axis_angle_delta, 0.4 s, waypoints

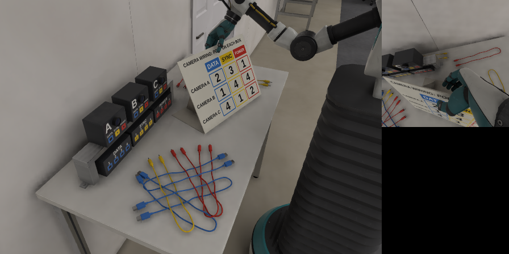R 636 -63 243, -25 71 -66, 85 -17 -50, 37, tips 15 21 124, 21 73 125, 4 73 125, -12 74 122, -27 76 109. Base. Camera 132 956 722, 41 -67 -62, -85 -52 1

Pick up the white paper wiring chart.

position: 0.0 0.0 0.1; rotation: 0.15 0.71 0.68 0.8; gripper: 2.9; thumb: 0.0 0.4 0.0; index: 0.0 -0.5 0.0; middle: 0.0 -0.5 0.0; ring: 0.0 -0.5 0.0; little: 0.0 -0.5 0.0
base: -0.1 0.1 -0.1
